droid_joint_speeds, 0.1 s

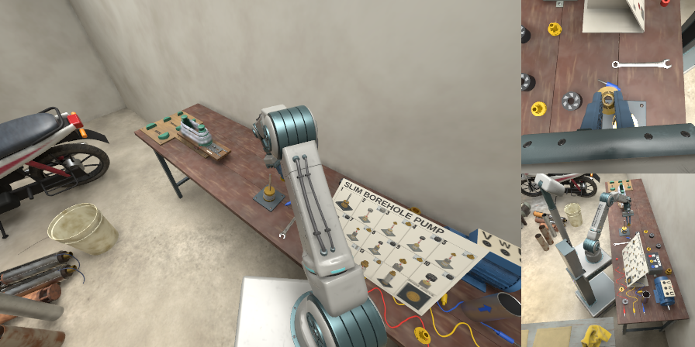R joints -23 48 -9 81 -15 75 -37, 578 86 183, -25 -45 -86, -87 50 0, 15. Torso joints 601. Base. Camera 3 155 793, 68 4 -73, 6 -100 0

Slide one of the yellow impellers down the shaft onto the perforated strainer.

[-0.26, -0.19, 0.14, -0.05, -0.25, 0.12, -0.31, 1.00, 0.000, 0.000, 0.000, 0.00]
